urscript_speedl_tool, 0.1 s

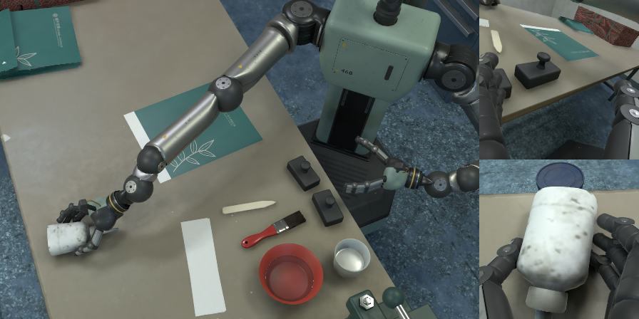R -382 1393 663, -77 55 -33, -42 -4 91, 77, tips 0 -48 145, 23 50 147, 0 47 147, -23 36 147. L 388 1330 872, -95 7 30, 28 -26 93, 126, tips 0 76 145, 23 -74 147, 0 -74 147, -23 -74 147. Camera 1425, 4 83 55, 100 -5 0

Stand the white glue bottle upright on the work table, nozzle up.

speedl(in_tool([0.000, -0.001, 0.000, 0.00, 0.00, 0.00]), a=5) # right
rq_move(135) # right
set_thumb([0.000, 0.050, 0.000]) # right
set_index([0.000, -0.020, 0.000]) # right
set_middle([0.000, -0.030, 0.000]) # right
set_ring([0.000, -0.038, -0.008]) # right
speedl(in_tool([0.000, 0.000, -0.001, 0.00, 0.00, 0.00]), a=5) # left
rq_move(0) # left
set_thumb([0.000, 0.000, 0.000]) # left
set_index([0.000, 0.000, 0.000]) # left
set_middle([0.000, 0.000, 0.000]) # left
set_ring([0.000, 0.000, 0.000]) # left
